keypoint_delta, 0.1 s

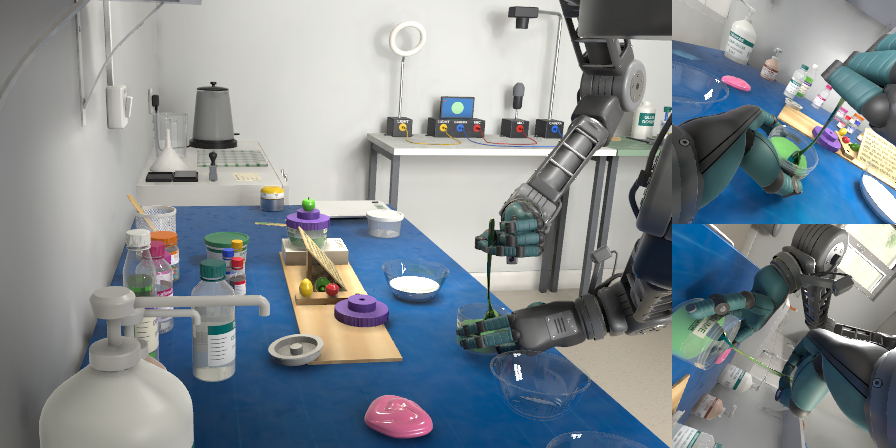R 226 281 967, -86 4 -52, 51 -7 -86, 0, tips 18 39 105, 20 50 106, 7 45 63, -10 43 56. L 239 408 964, -59 46 67, 75 2 66, 71, tips 15 -6 124, 24 -91 125, 6 -92 125, -10 -43 56. Base. Camera 433, 1 25 97, 100 -3 0

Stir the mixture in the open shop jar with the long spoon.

R499500501t503515491i503487491r500500500 L500500501488500490510500509t502466495i499518500m499516498r500500500 B500500500
